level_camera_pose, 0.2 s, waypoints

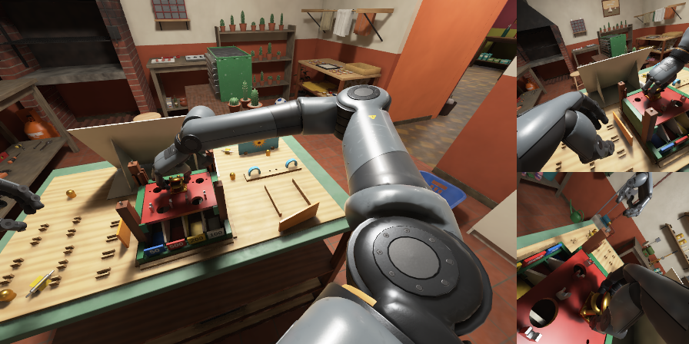R -253 407 444, -9 97 23, -94 -1 -33, 39, tips 17 18 124, 26 73 125, 6 74 125, -14 43 56. L -455 306 240, 40 91 13, 31 0 -95, 30, tips 16 -24 124, 26 -70 125, 6 -70 125, -13 -40 66. Base. Head -39 40. Camera 554, 0 64 77, 100 0 0
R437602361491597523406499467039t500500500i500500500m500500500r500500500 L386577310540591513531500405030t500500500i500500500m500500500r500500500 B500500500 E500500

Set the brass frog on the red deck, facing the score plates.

R437602361491597523406499467041t500499500i500502500m500502500 Li500501500 E502500
